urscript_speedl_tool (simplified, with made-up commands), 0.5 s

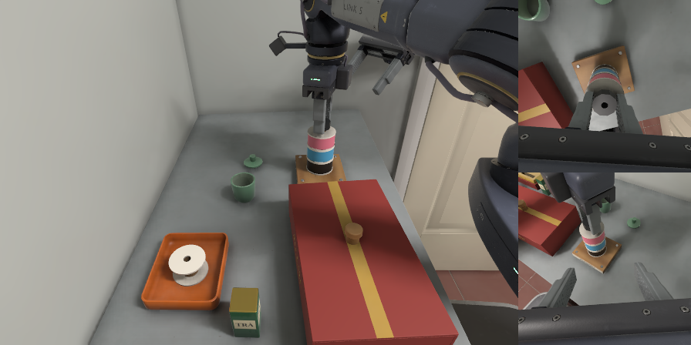R 202 247 654, -62 67 -42, -56 0 83, 78. L 105 289 559, 0 100 0, 43 0 90, 30. Base. Camera 415, -4 58 81, 100 6 0

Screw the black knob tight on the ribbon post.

right: speedl(in_tool([0.000, 0.000, 0.000, 0.00, 0.00, 0.00]), a=5)
right: rq_move(74)
left: speedl(in_tool([0.001, 0.000, 0.001, 0.00, 0.00, 0.43]), a=5)
left: rq_move(152)
set_base([0.000, 0.000, 0.000])
